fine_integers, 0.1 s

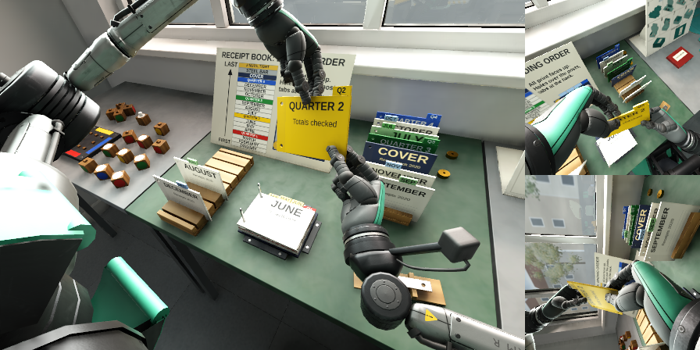R 455 171 974, 33 84 43, 90 -14 -42, 0, tips 15 40 124, 24 52 126, 6 53 125, -10 40 62, -21 40 56. L 495 246 1039, -40 -44 -80, -91 10 40, 2, tips 15 -38 124, 24 -54 125, 6 -55 125, -10 -43 56, -22 -42 51. Base. Head 38 36. Camera 152 54 1239, 52 50 -70, 60 -79 -12
45532,17128,97356,-11411,-4232,-12941,0,1523,3995,12409,2413,5210,12570,614,5284,12504,-958,4027,6229,-2064,3958,5582,49511,24582,103851,17662,-17768,378,172,1480,-3761,12443,2444,-5387,12540,630,-5479,12532,-1044,-4275,5591,-2200,-4180,5076,0,0,0,6628,6233

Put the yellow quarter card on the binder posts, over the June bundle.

44361,16941,95494,-11711,-3724,-12564,0,1809,6191,11442,2040,4000,12063,538,4192,11912,-958,4027,5929,-1987,3902,5447,51442,25438,105691,17808,-17881,298,625,1480,-3461,12443,2444,-5788,12540,630,-5879,12532,-1066,-4304,5584,-2161,-4180,5068,-3,-1,-1,6624,6226
